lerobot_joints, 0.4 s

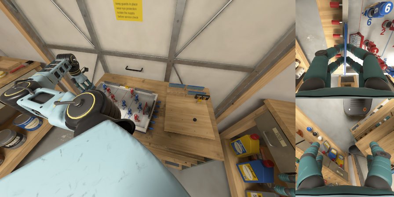R joints -19 134 35 127 -51 73 142, 358 -203 289, 0 0 -100, 0 100 0, 112, tips 19 -66 131, 19 66 131, -19 66 131, -19 -66 131. L joints 103 132 -102 72 -97 86 -113, 47 730 106, 1 -1 -100, 59 -80 1, 0, tips 19 8 130, 19 -6 130, -19 -6 130, -19 7 130. Torso joints 768. Base. Head 53 50. Camera 97 61 604, 38 52 -77, 80 -60 0
{"right_j1.pos": -18.6, "right_j2.pos": 133.9, "right_j3.pos": 35.3, "right_j4.pos": 126.9, "right_j5.pos": -50.7, "right_j6.pos": 73.2, "right_j7.pos": 141.8, "right_grip.pos": 100, "right_thumb_x.pos": 18.6, "right_thumb_y.pos": -65.9, "right_thumb_z.pos": 131.2, "right_index_x.pos": 18.6, "right_index_y.pos": 65.7, "right_index_z.pos": 131.2, "right_middle_x.pos": -18.6, "right_middle_y.pos": 65.7, "right_middle_z.pos": 131.2, "right_ring_x.pos": -18.6, "right_ring_y.pos": -65.7, "right_ring_z.pos": 131.2, "left_j1.pos": 102.9, "left_j2.pos": 131.9, "left_j3.pos": -101.7, "left_j4.pos": 71.8, "left_j5.pos": -97.0, "left_j6.pos": 85.6, "left_j7.pos": -112.6, "left_grip.pos": 0, "left_thumb_x.pos": 18.6, "left_thumb_y.pos": 7.6, "left_thumb_z.pos": 129.6, "left_index_x.pos": 18.6, "left_index_y.pos": -5.7, "left_index_z.pos": 130.2, "left_middle_x.pos": -18.6, "left_middle_y.pos": -5.9, "left_middle_z.pos": 129.7, "left_ring_x.pos": -18.6, "left_ring_y.pos": 7.4, "left_ring_z.pos": 130.0, "t1.pos": 767.9, "forward.pos": 0.0, "left.pos": 0.0, "turn_left.pos": 0.0, "pan.pos": 53.4, "tilt.pos": 49.9}

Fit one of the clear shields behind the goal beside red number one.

{"right_j1.pos": -18.7, "right_j2.pos": 134.3, "right_j3.pos": 35.6, "right_j4.pos": 126.8, "right_j5.pos": -50.4, "right_j6.pos": 73.2, "right_j7.pos": 142.0, "right_grip.pos": 100, "right_thumb_x.pos": 18.6, "right_thumb_y.pos": -65.8, "right_thumb_z.pos": 131.2, "right_index_x.pos": 18.6, "right_index_y.pos": 65.7, "right_index_z.pos": 131.2, "right_middle_x.pos": -18.6, "right_middle_y.pos": 65.7, "right_middle_z.pos": 131.2, "right_ring_x.pos": -18.6, "right_ring_y.pos": -65.7, "right_ring_z.pos": 131.2, "left_j1.pos": 104.4, "left_j2.pos": 131.4, "left_j3.pos": -105.3, "left_j4.pos": 70.1, "left_j5.pos": -96.9, "left_j6.pos": 83.0, "left_j7.pos": -113.2, "left_grip.pos": 0, "left_thumb_x.pos": 18.6, "left_thumb_y.pos": -15.1, "left_thumb_z.pos": 115.9, "left_index_x.pos": 18.6, "left_index_y.pos": 28.3, "left_index_z.pos": 105.3, "left_middle_x.pos": -18.6, "left_middle_y.pos": 25.1, "left_middle_z.pos": 106.4, "left_ring_x.pos": -18.6, "left_ring_y.pos": -26.4, "left_ring_z.pos": 105.1, "t1.pos": 767.4, "forward.pos": 0.0, "left.pos": 0.0, "turn_left.pos": 0.0, "pan.pos": 53.2, "tilt.pos": 50.0}
